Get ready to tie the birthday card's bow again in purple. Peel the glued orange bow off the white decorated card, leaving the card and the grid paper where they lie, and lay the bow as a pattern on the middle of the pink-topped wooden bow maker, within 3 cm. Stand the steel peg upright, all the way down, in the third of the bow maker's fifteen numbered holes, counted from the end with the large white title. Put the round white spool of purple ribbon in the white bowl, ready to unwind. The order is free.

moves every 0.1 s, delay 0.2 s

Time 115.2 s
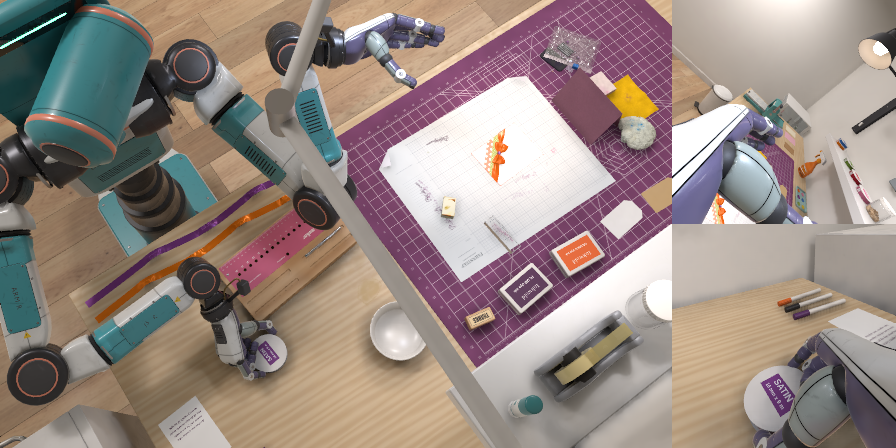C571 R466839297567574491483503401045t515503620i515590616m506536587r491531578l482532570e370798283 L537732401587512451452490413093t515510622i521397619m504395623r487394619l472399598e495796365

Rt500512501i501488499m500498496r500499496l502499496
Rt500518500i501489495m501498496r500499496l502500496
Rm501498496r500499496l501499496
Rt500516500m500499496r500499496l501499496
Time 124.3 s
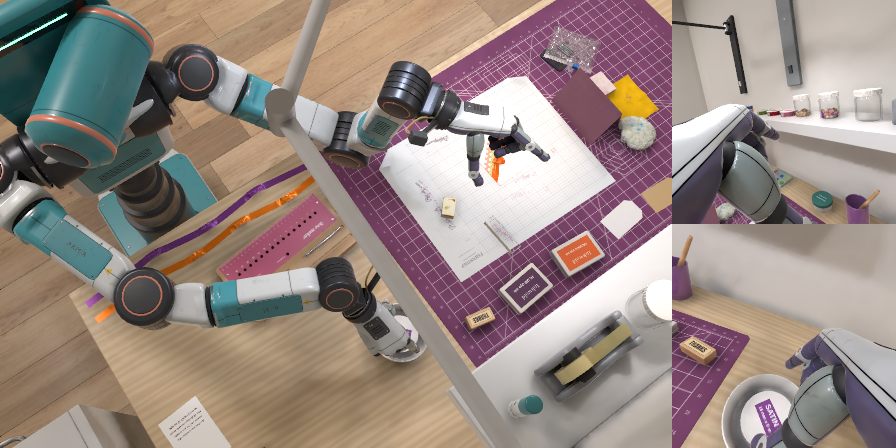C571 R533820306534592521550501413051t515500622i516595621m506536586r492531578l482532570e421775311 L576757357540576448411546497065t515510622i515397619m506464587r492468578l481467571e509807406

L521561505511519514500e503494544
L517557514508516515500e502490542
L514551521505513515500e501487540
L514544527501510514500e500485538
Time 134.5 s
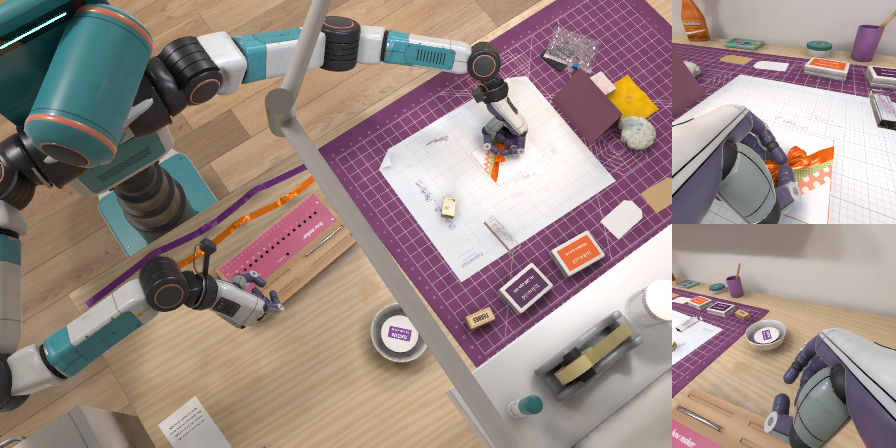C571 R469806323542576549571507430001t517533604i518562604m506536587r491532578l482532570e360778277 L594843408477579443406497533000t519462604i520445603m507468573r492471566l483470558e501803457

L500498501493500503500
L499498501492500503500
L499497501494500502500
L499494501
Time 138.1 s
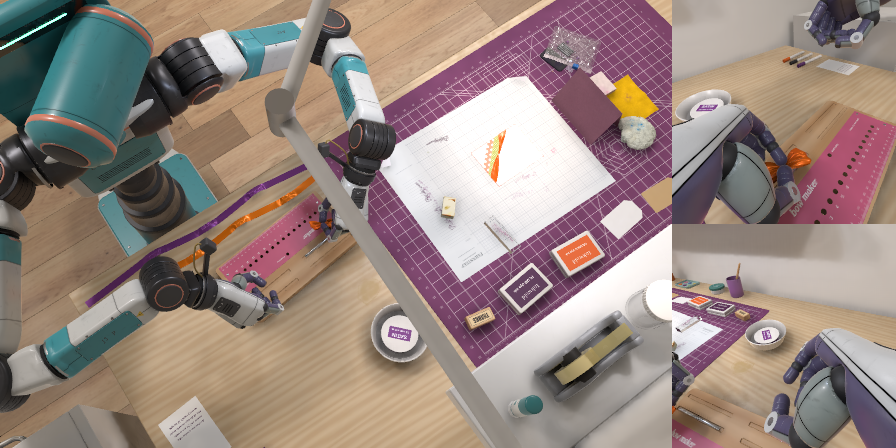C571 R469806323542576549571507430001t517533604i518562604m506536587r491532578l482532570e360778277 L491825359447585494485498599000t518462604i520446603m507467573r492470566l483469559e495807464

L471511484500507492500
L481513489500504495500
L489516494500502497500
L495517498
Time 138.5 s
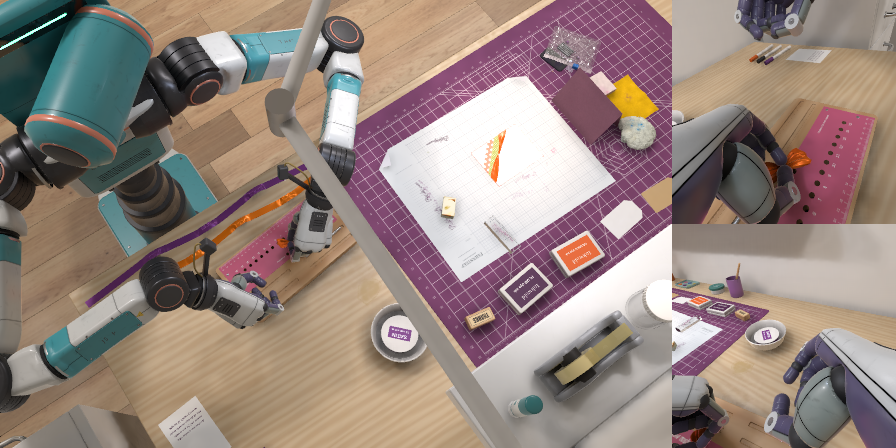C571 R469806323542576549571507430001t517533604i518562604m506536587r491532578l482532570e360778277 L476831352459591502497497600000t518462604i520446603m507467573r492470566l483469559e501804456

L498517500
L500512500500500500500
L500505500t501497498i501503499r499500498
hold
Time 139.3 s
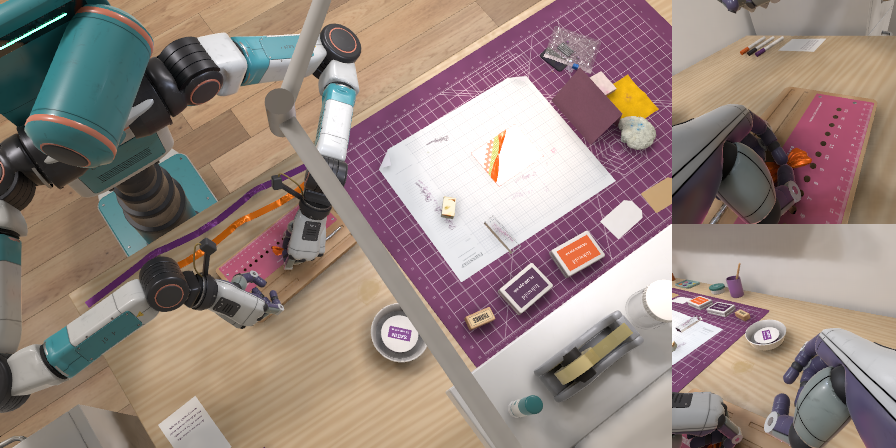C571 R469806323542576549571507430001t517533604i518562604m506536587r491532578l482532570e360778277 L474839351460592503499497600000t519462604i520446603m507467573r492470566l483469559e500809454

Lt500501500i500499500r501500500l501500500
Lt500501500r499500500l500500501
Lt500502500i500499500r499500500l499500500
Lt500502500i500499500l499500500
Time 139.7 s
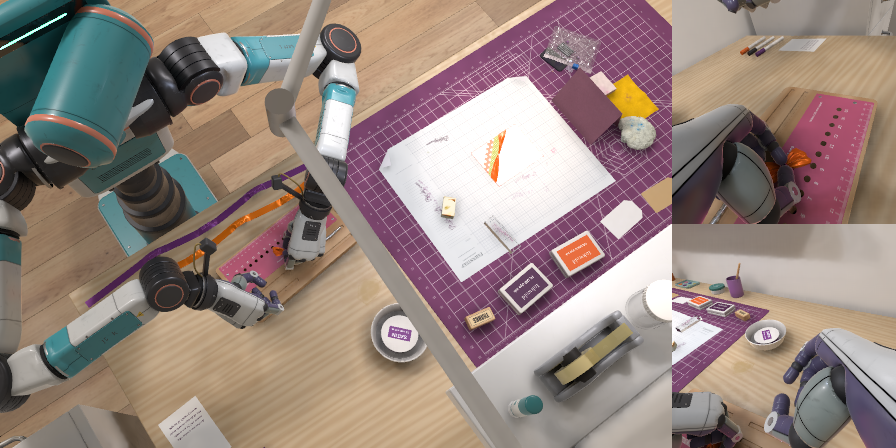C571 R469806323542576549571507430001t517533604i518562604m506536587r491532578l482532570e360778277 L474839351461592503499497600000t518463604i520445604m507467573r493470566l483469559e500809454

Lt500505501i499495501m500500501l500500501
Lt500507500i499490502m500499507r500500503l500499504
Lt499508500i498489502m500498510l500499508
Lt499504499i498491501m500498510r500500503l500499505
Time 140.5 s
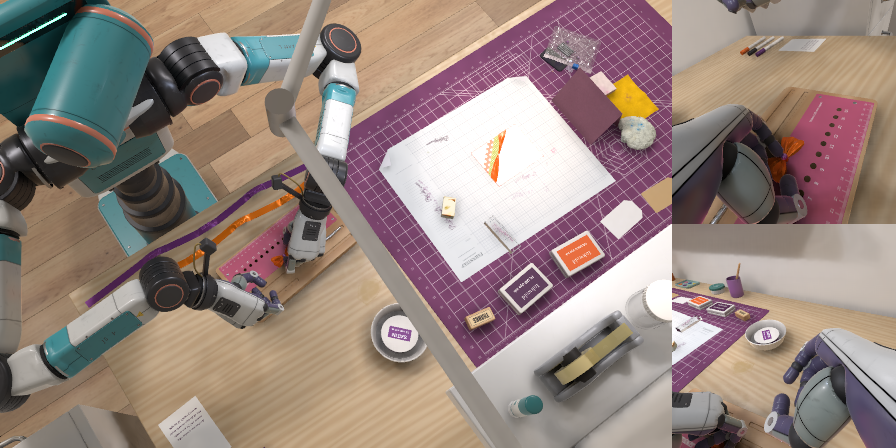C571 R469806323542576549571507430001t517533604i518562604m506536587r491532578l482532570e360778277 L474839351461592503499497600009t517472604i518432605m506464586r492470572l481468565e500809454

L499499500506502491500i499500500r500499503
L499499500508502488500m500500501r500499503l501500501
L500493500510502486500i500501500l501500501
L501485501511503485500t500498499i500501500l501500503
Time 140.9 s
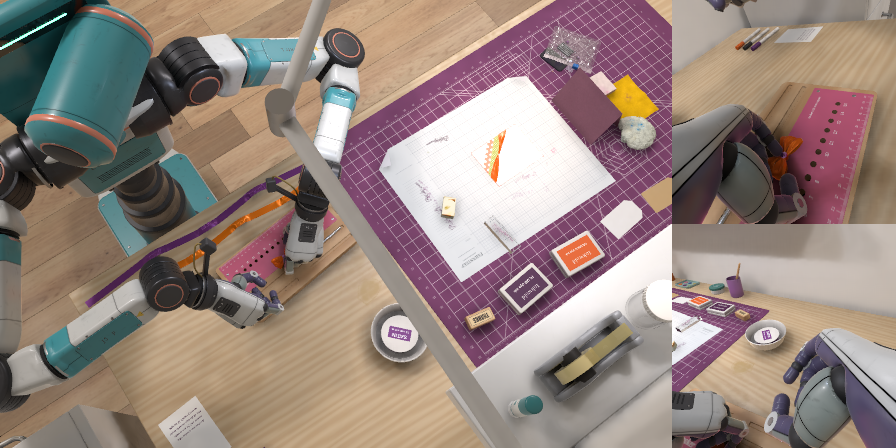C571 R469806323542576549571507430001t517533604i518562604m506536587r491532578l482532570e360778277 L474838351470595509500491600008t518471604i517432605m506464586r491469575l481467568e501809451

L510476505507503488500t500496498i501504498m500501496r500501497l501501499
L525471514501502493500i501504498m501502496r500501496l501501496
L531474519496502496500t500497499m501502496l502501496
L527482517493502497500t500503501i500499501m500499503r500500502l500499502
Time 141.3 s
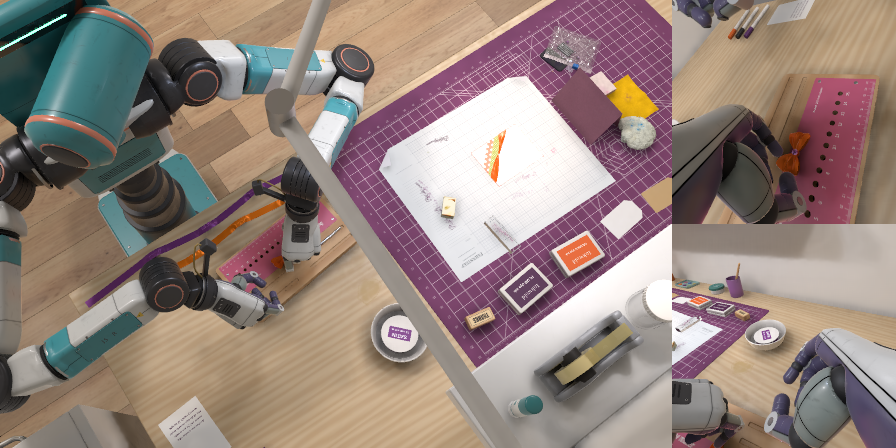C571 R469806323542576549571507430001t517533604i518562604m506536587r491532578l482532570e360778277 L478831353489597521501479598005t518469603i518434604m506465585r491469576l482468568e507807440

L521487514492502497500i499498502m500499503r500499503l500499502e493470536
L519489513492502496500l500500502e486494528
L518491514490503496500m500499501r500500502l500499502e476526523
L518494516487504495500l500500503e465546521
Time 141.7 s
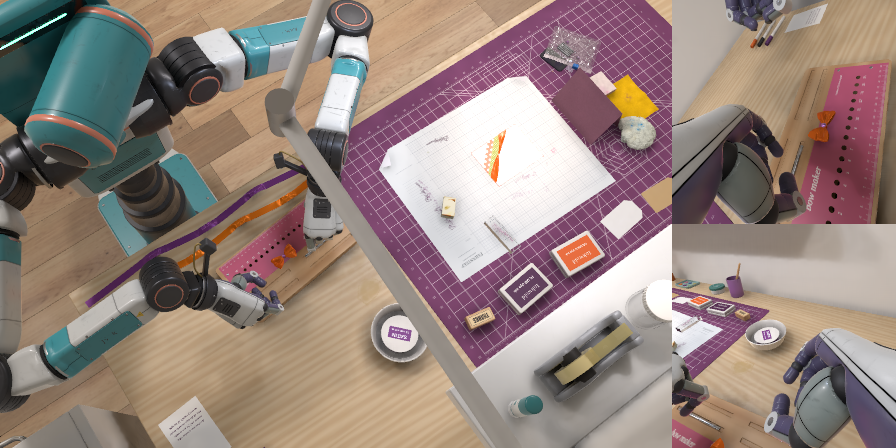C571 R469806323542576549571507430001t517533604i518562604m506536587r491532578l482532570e360778277 L490823360495599511503489599006t518470603i518434605m507465586r492469577l482468568e507791456

L518497517485504494500
L517499517485504493500l500500502
L516500517484504493500
L516501517484504493500
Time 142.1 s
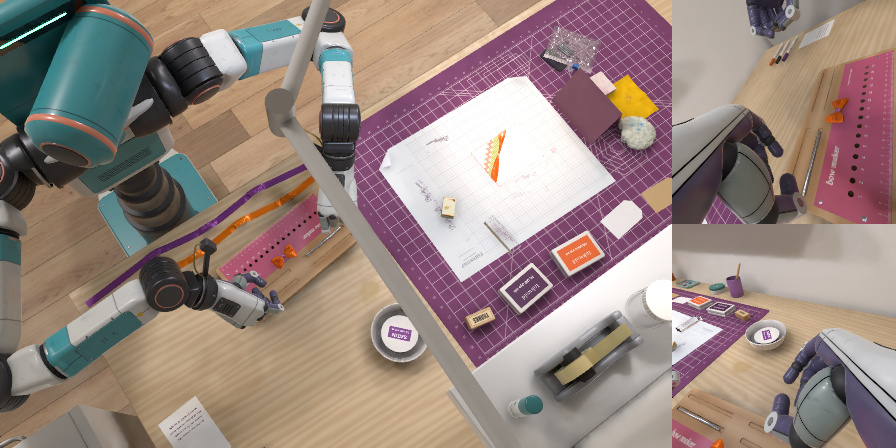C571 R469806323542576549571507430001t517533604i518562604m506536587r491532578l482532570e360778277 L499821366504599487510513599007t518471604i518433605m507464586r492469579l482468570e488812468

R503503506500500501500 L516502517484504493500
R508509513 L516502516484504493500
R515516522499500502500 L516502516484504493500
R521522530499500503500 L515502516484504493500
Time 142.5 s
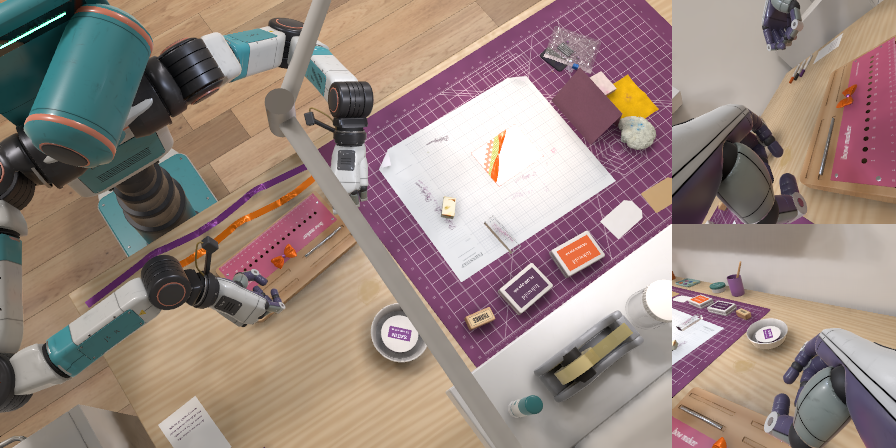C571 R470807325541577549571507430001t517533604i518562604m506536587r491532578l482532570e361778277 L506821372511593465517533593007t518471604i518433605m507464586r492469579l482468570e473823471

R524525536499500504500e546512514 L515502515484505493500
R525526537498500504500e546512517 L515502514484505493500
R524526536498500503500e543513520 L512501512487503495500
R523525535499500503500e539514522 L509500509491502496500
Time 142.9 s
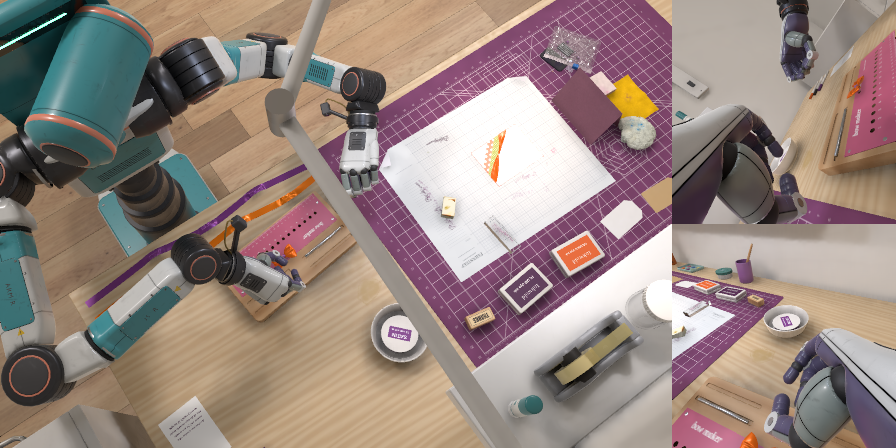C571 R480817338537579549571510430001t517533604i518562604m506536587r491532578l482532570e377783281 L513822378516580442527553580007t518471604i518433605m507464586r492469579l482468570e460832469

R519519529499500502500e532511520 L505500505495502497500
R513514521499500502500
R507508511
hold
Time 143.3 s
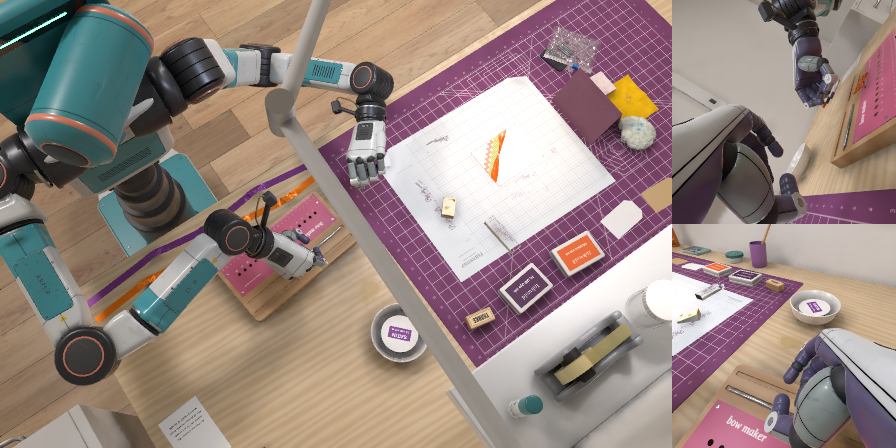C571 R489827352533582547571512430001t517533604i518562604m506536587r491532578l482532570e394789290 L517822381518571432533561572007t518471604i518433605m507464586r492469579l482468570e456836465

R500500501
hold
hold
R501501501499500502500
R502503502497500504500
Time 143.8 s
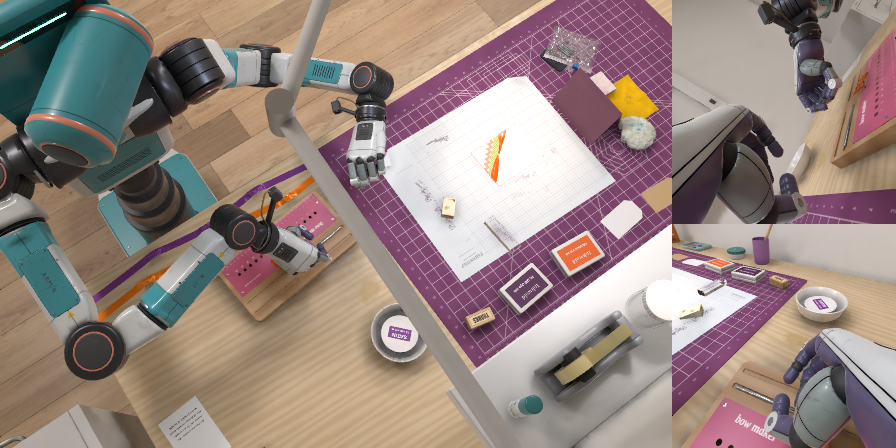C571 R490828354533582547570512430001t517533604i518562604m506536587r491532578l482532570e397790292 L517822381518571432533561572007t518471604i518433605m507464586r492469579l482468570e456836465

R503507504495500507500 L500500500
R505510505493499510500
R505511505492499510500
R504511504493500509500
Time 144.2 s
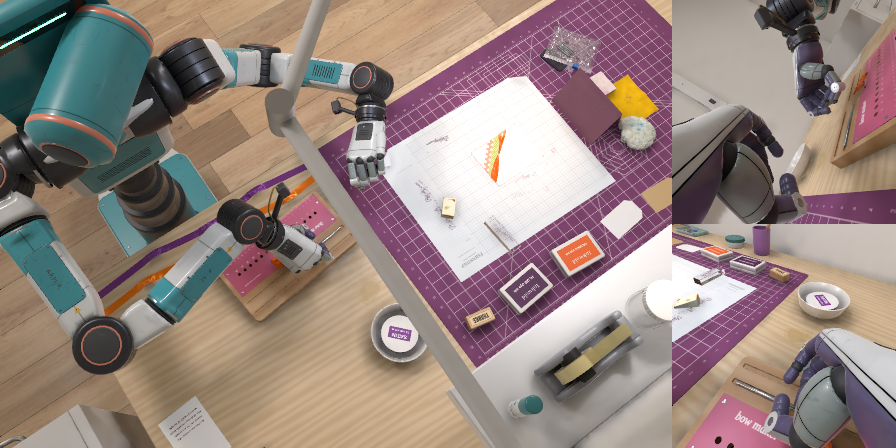C571 R491831355526587542570514429001t517533604i518562604m506536587r491532578l482532570e401788294 L517822381518571432533561573007t518471604i518433605m507464586r492469579l482468570e456836465

R503511502496500506500e510506510
R501511501e502514506
R500508501e499512503
R500502501500500500500e500505502
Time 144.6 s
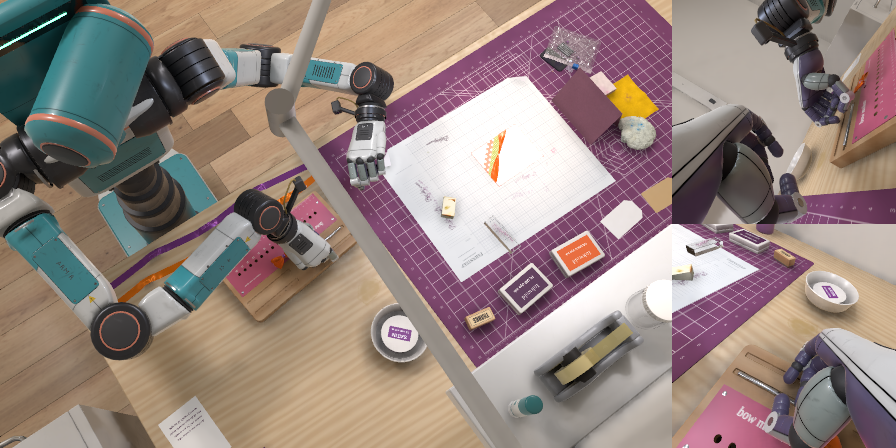C571 R493837356515592535568516429001t517533604i518562604m506536587r491532578l482532570e408787299 L517822381518571432533561573007t518471604i518433605m507464586r492469579l482468570e456836465

hold
R499500500
hold
hold
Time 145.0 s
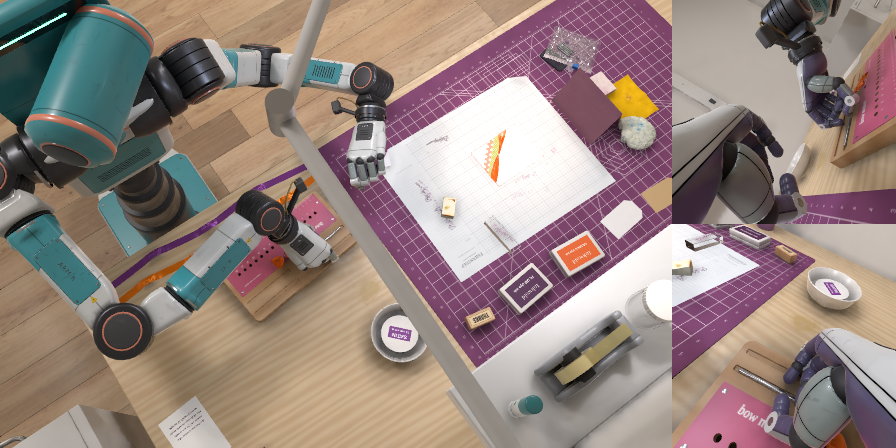C571 R493838356515592535568516429001t517533604i518562604m506536587r491532578l482532570e408790300 L517822381518571432533561573007t518471604i518433605m507464586r492469579l482468570e456836465

R500501500
R500502500
R500502500
hold
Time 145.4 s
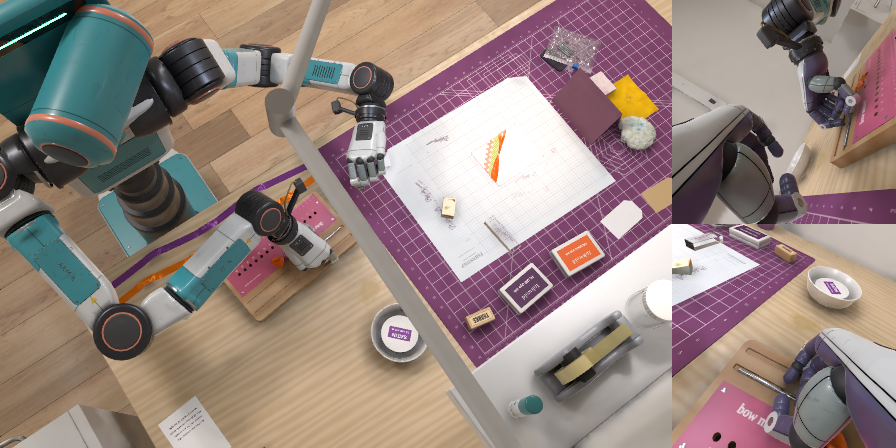C571 R493839356515592535568516429001t517533604i518562604m506536587r491532578l482532570e408791300 L517822381518571432533561573007t518471604i518433605m507464586r492469579l482468570e456836465

R500501500
R500502500
hold
R499502501i499502501
Ri499501501
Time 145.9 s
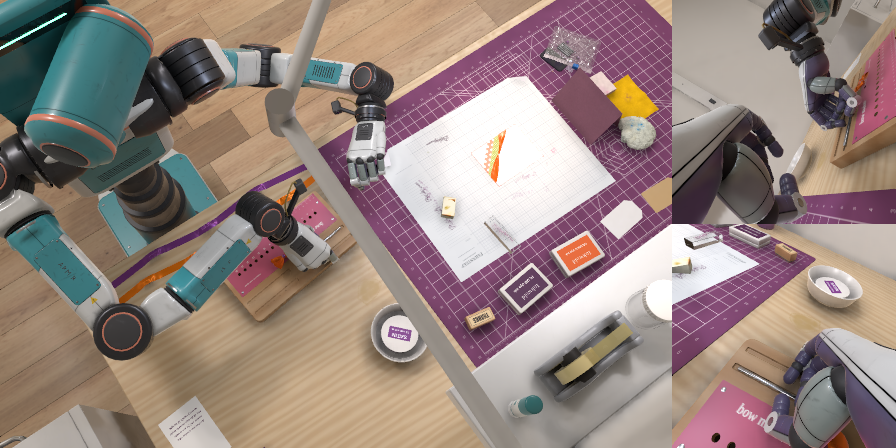C571 R493839356515592535568516429001t517533604i519561603m506536587r491532578l482532570e408791300 L517822381518571432533561572007t518471604i518433605m507464586r492469579l482468570e456836465

Rt500504500i500498501
Rt500505500i500497500
Ri500497500
Rt500503500i500496500
hold
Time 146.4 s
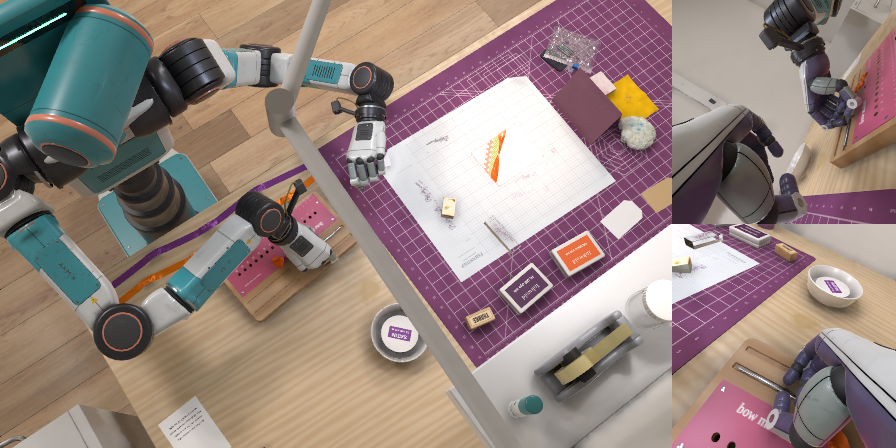C571 R493839356515592535568516429000t517537604i519558603m506536587r491532578l482532570e407791300 L517822381518571432533561573007t518471604i518433605m507464586r492469579l482468570e456836465

Rt500502500i500496500
R500501500t500502500i501497499
hold
R500502500t500498500i500499499
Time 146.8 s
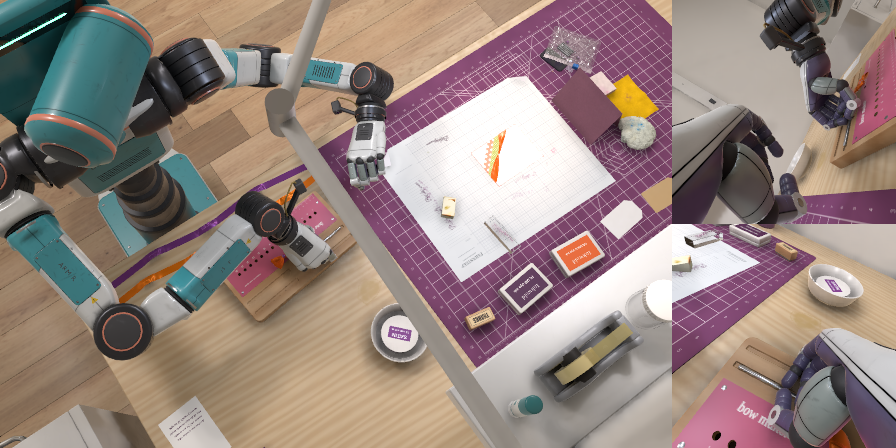C571 R493840356515592535568516429000t518540603i519555603m506536587r491532578l482532570e407791300 L517822381518571432533561572007t518471604i518433605m507464586r492469579l482468570e456836465

Rt500501499i500497498m500499498r500499498l501500499
R500502500t500502499i500496498m500498496r500499496l501499496
Rm500498496l502499496
R500502500m500498496r500499496l502499496
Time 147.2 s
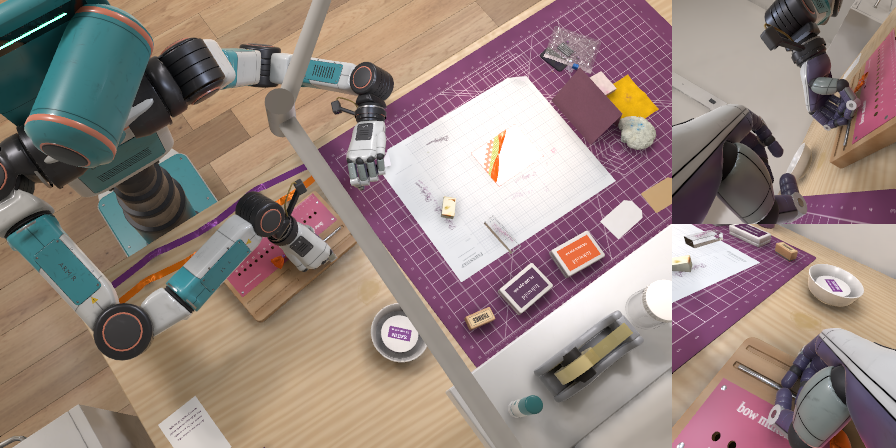C571 R493840356515592535568516429000t518539603i520554602m506536586r491531577l482532569e407792300 L517822381518571432533561573007t518471604i518433605m507464586r492469579l482468570e456836465

Rm500498496r500499496l502500496
Rm500498496r500499496l501499496
Rm500499496r500499496l501500497
Rm500499496r500499496l500500497
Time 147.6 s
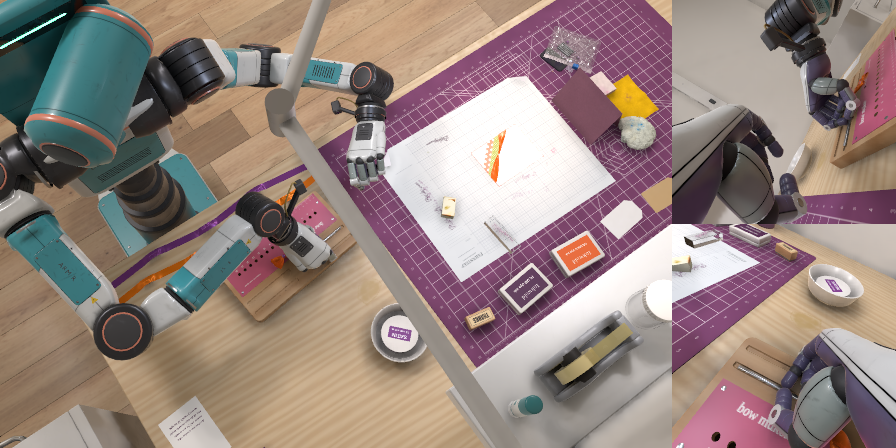C571 R493840356515592535568516429000t518539603i520554603m506533581r491530573l483531564e407792300 L517822381518571432533561572007t518471604i518433605m507464586r492469579l482468570e456836465

hold
Rm500499496r500499496
R500500500
R500497500499499500500
R500494500497497499500m500501498r500500497l501500500
R499493500495494498500t500504498e500497499
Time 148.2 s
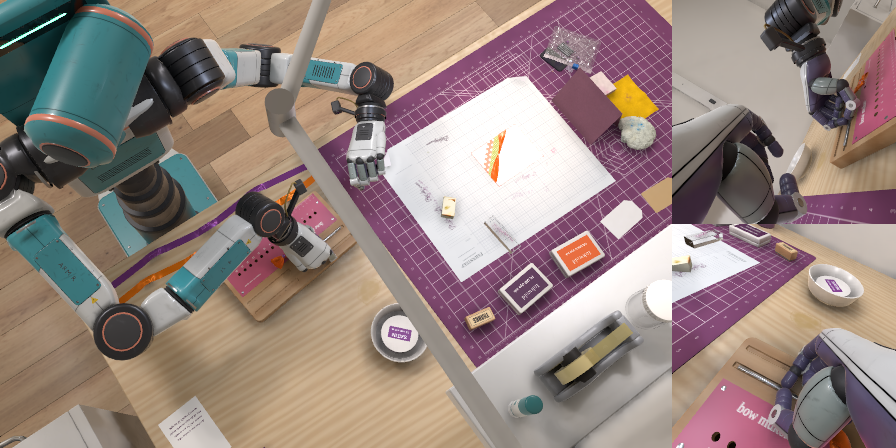C571 R493840356515592535568516429000t518539603i520554603m507532575r492528568l483531559e407792300 L517822381518571432533561572007t518471604i518433605m507464586r492469579l482468570e456836465

R499493499492491497500t500503498i500498499m500501501r500501499l501501502e498503500
R499493499489488497500m500501503r500501500l500501503e499501499
R499493499488487496500m500501504r500501501l500501504e500493497
R500493499488487496500
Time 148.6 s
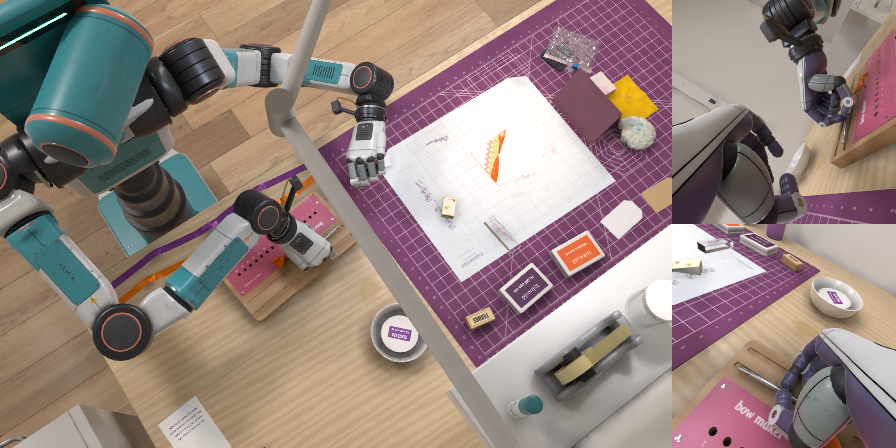C571 R493837355514595529575509434000t518539604i520553602m507533573r492529567l483531559e407791300 L517822381518571432533561572007t518471604i518433605m507464586r492469579l482468570e456836465

R499493499488487496500
R499494500488487496500
R499494500488486496500
R499494500488486496500
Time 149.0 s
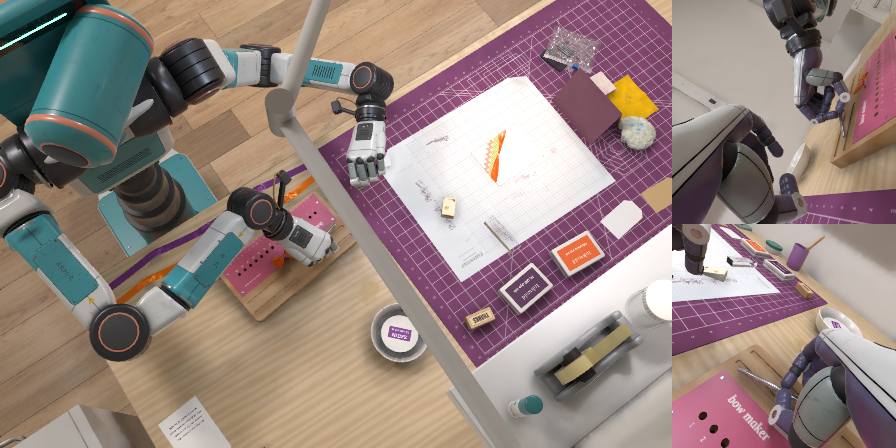C571 R492834354516598512588492453000t518539604i520553603m507534577r492530570l483531562e407786298 L517822381518571432533561572007t518471604i518433605m507464586r492469579l482468570e456837465

R499493501488487496500
R499493501488487496500e501484498
R499494502488487496500m500500502r499500500l501500502
R499495502488487496500
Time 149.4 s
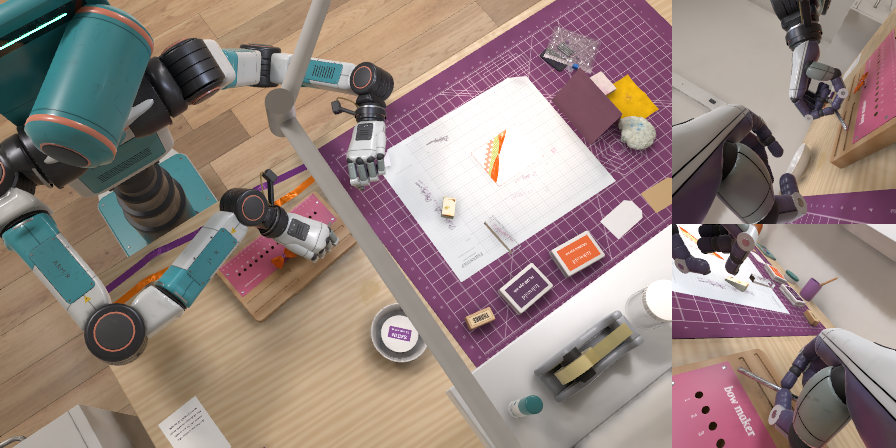C571 R492832354520598499594481471000t518539604i520553603m507534577r492530570l483531562e407782297 L517822381518571432533561572007t518471604i518433605m507464586r492469579l482468570e456837465

R499495503488486496500
R498495503488486496500
R498494503488487496500
R498495504488487497500e501484500
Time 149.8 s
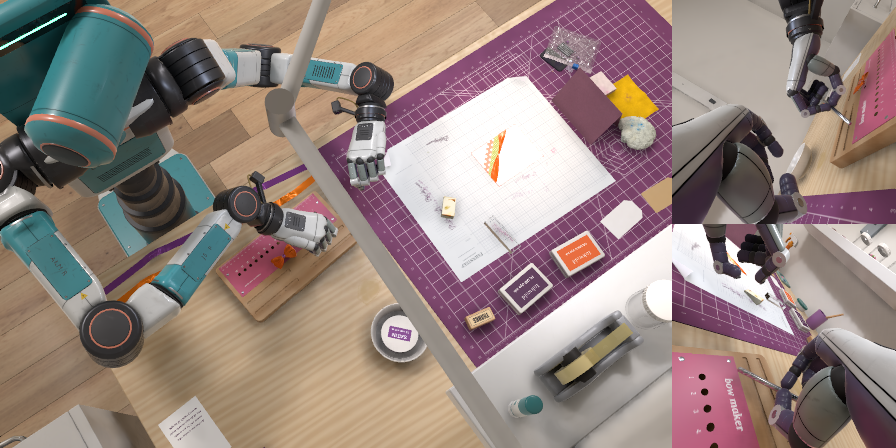C571 R492830354527595485596472496000t518539604i520553603m507533578r491530571l483531562e407776296 L517822381518571432533561572007t518471604i518433605m507464586r492469579l482468570e456837465

R498495504488487496500
R498495504488486496500
R497496505488486496500
R497496505488487496500
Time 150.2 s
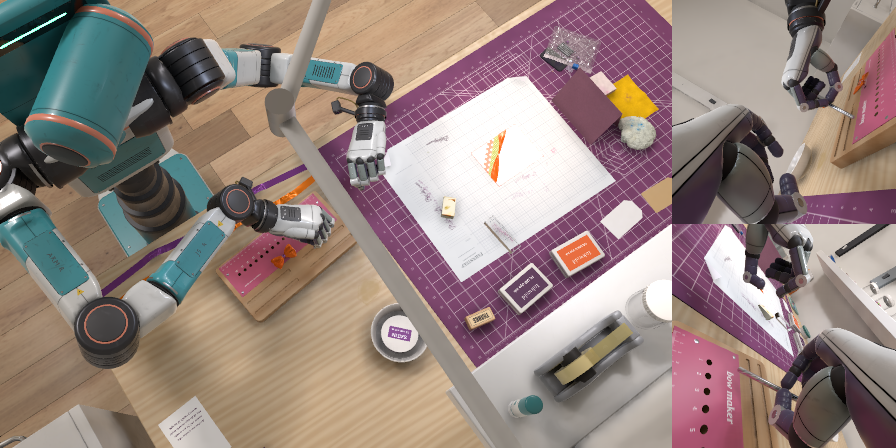C571 R492827355537589474593468521000t518539604i520553603m507533578r491530571l483531563e407770296 L517822381518571432533561572007t518471604i518433605m507464586r492469579l482468570e456836465

R497496505488487496500i500499500r500500499
R497496505488486496500e500485501
R497497506488486496500
R496497507488487496500
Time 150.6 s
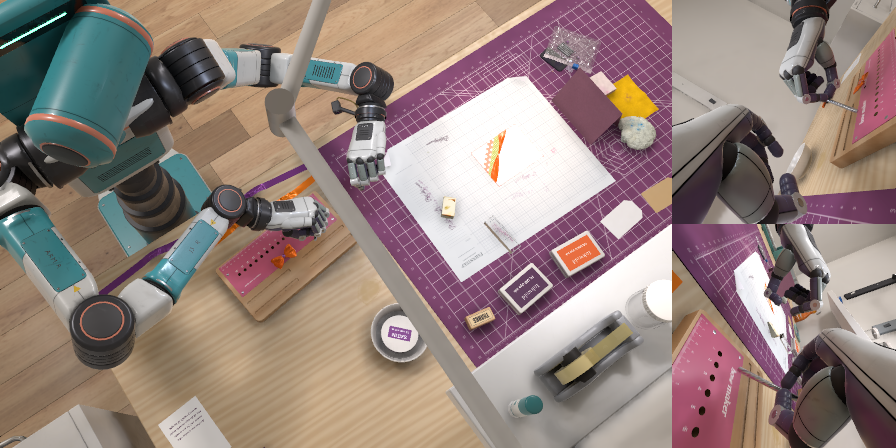C571 R491825357549580466582470548000t517539603i520554603m507533578r491530571l483531563e406764295 L517822381518571432533561572007t518471604i518433605m507464586r492469579l482468570e456836465

R495497506488487497500
R496497506487487496500
R496499507488486496500
R495499507488486496500e501486503
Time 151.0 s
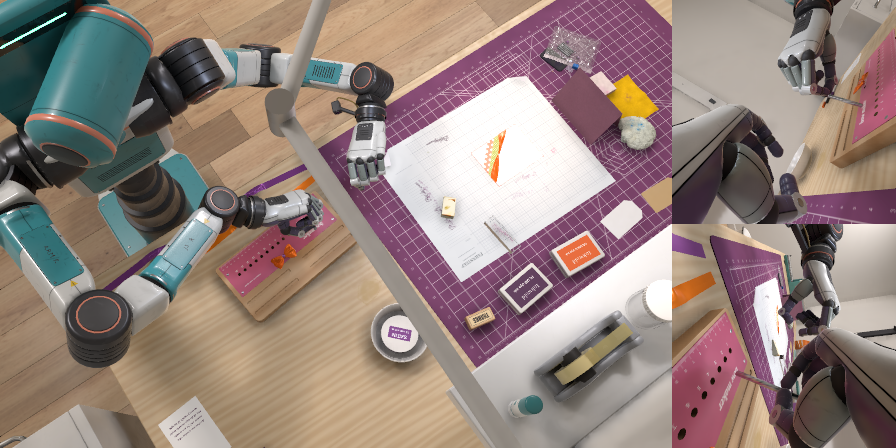C571 R490823360561570463569477569000t517539603i519554603m507534578r491530571l483531563e407759296 L517822381518571432533561572007t518471604i518433605m507464586r492469579l482468570e456836465

R494499506488487496500e500486502
R494499506488487497500
R494500506488487497500
R494500507488487496500e498499498
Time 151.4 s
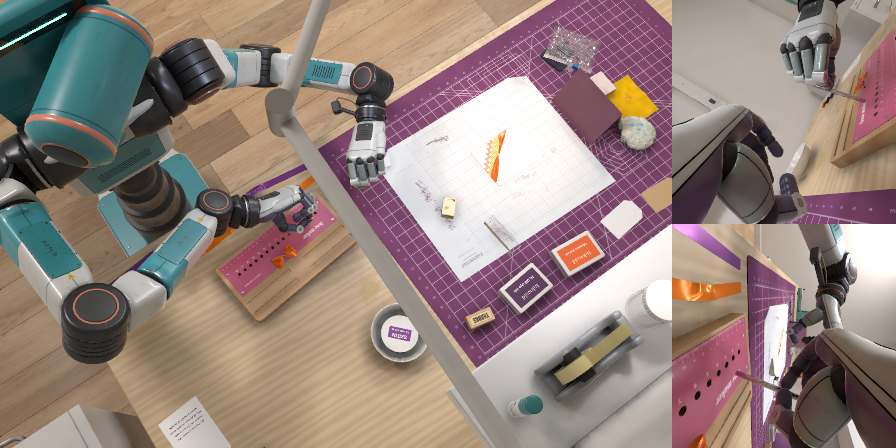C571 R488823363571560464553487584000t517539603i519554603m507534578r491530571l483531563e407755297 L517822381518571432533561572007t518471604i518433605m507464586r492469579l482468570e456836465

R494500507488487496500e497502497
R494500505489487496500
R495500505490489497500
R496500504493492498500
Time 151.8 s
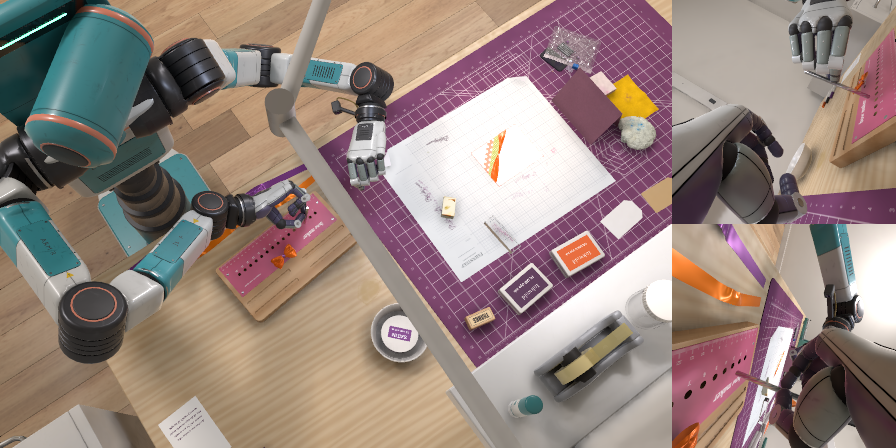C571 R486823366581550469535501594000t517539603i519554603m507534578r491530571l483531563e406753297 L517822381518571432533561573007t518471604i518433605m507464586r492469579l482468570e456836465

R498499502496496499500
R499500500
hold
hold
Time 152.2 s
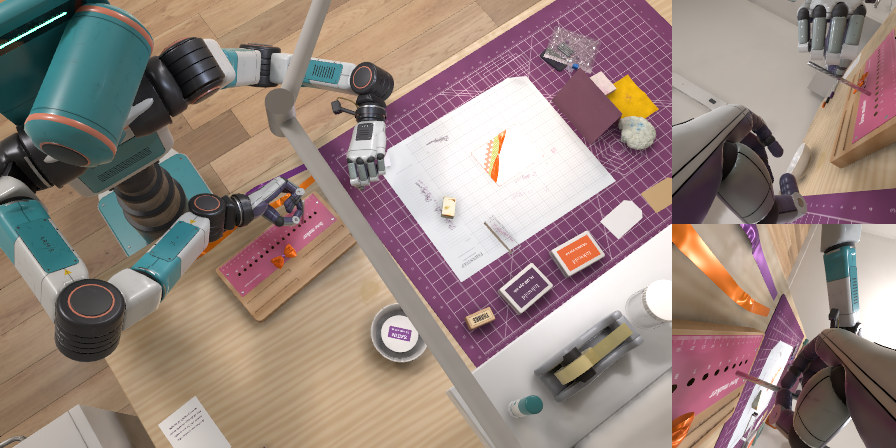C571 R485822367586544474523511597000t517539603i519554603m507534578r491530571l483531563e406751297 L517822381518571432533561573007t518471604i518433605m507464586r492469579l482468570e456836465

R500500500501500500500
R500501500504500498500
R500502500507500496500
R500502500507500496500
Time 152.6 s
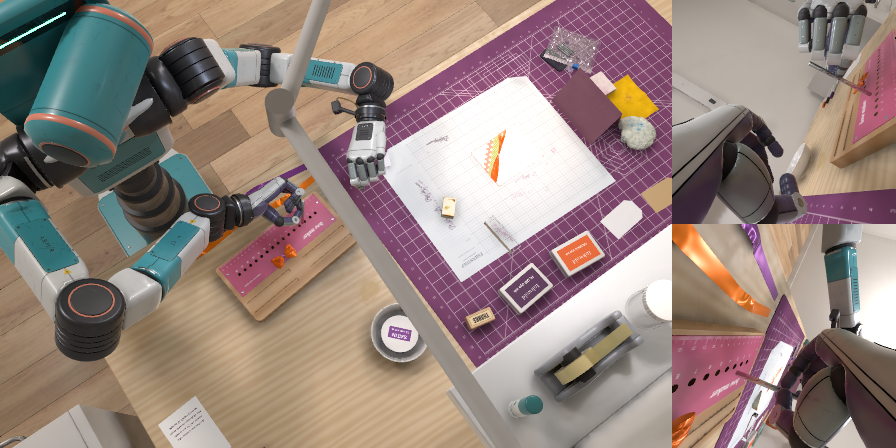C571 R485823368586544474523511597000t517539603i519554603m507534578r491530571l483531563e406751297 L517822381518571432533561572007t518471604i518433605m507464586r492469579l482468570e456836465

R501502500506500496500
R501501500504500497500t501503499i500498498
hold
hold
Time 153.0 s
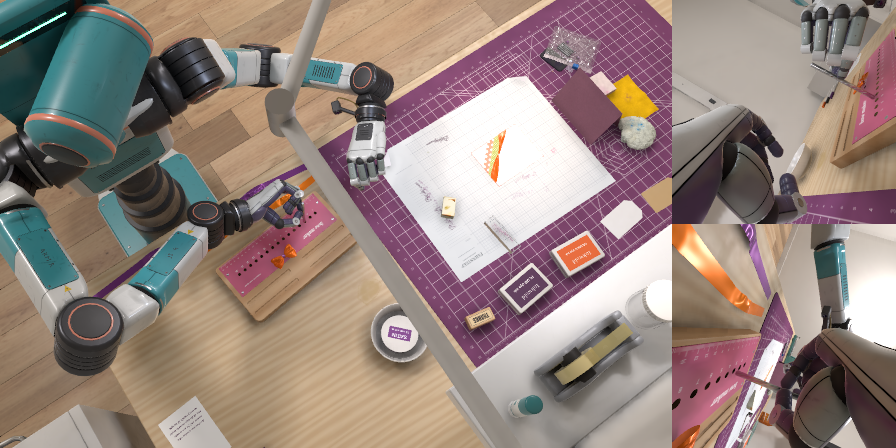C571 R485824368589541479524499597000t517539603i519554603m507534578r491530571l483531563e402764292 L517822381518571432533561572007t518471604i518433605m507464586r492469579l482468570e456836465

R499500501
hold
R499500501497500500500
R499500501493500499500
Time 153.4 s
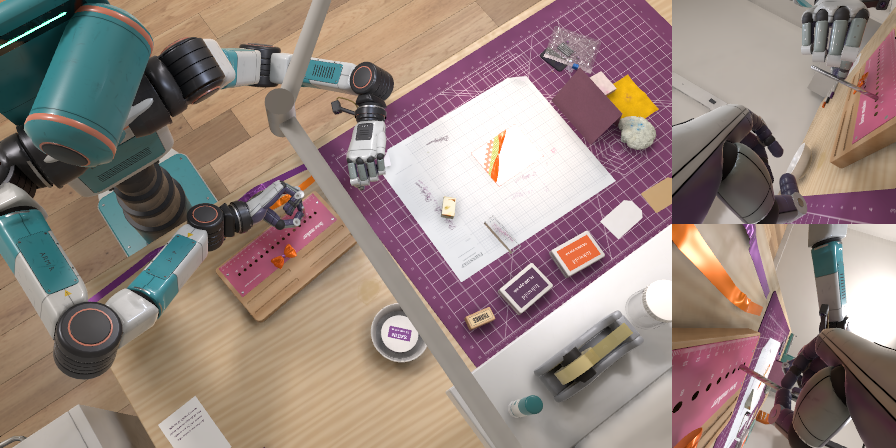C571 R485824368589541479524498597000t518539604i520554603m507534578r491530571l483531563e401764291 L517822381518571432533561572007t518471604i518433605m507464586r492469579l482468570e456836465

R499500502493500499500
R500499501494500499500
R500499500496500500500
hold
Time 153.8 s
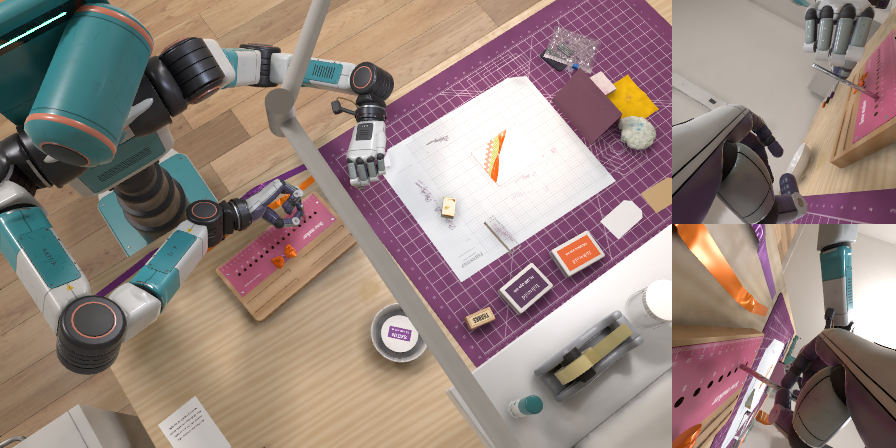C571 R485824368589538476524505597000t518539604i520554603m507534578r491530571l483531563e404761294 L517822381518571432533561572007t518471604i518433605m507464586r492469579l482468570e456836465

R499500500
hold
hold
hold
